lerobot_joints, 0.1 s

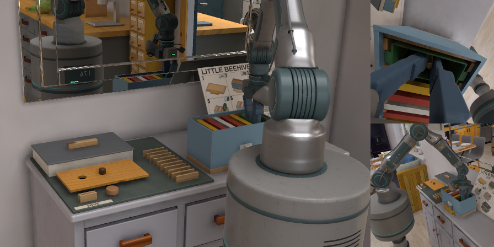R joints 28 44 102 -1 35 -117, 518 -266 118, -1 -1 -100, -100 0 1, 10. Torso joints 306. Base. Camera -911 869 748, 81 -48 -33, -50 -86 3
{"j1.pos": 28.3, "j2.pos": 43.5, "j3.pos": 101.7, "j4.pos": -1.2, "j5.pos": 34.9, "j6.pos": -117.3, "grip.pos": 12, "t1.pos": 306.1, "forward.pos": 0.0, "left.pos": 0.0, "turn_left.pos": 0.0}

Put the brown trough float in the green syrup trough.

{"j1.pos": 28.3, "j2.pos": 43.7, "j3.pos": 101.5, "j4.pos": -1.2, "j5.pos": 35.0, "j6.pos": -117.4, "grip.pos": 28, "t1.pos": 306.0, "forward.pos": 0.1, "left.pos": 0.2, "turn_left.pos": 0.0}
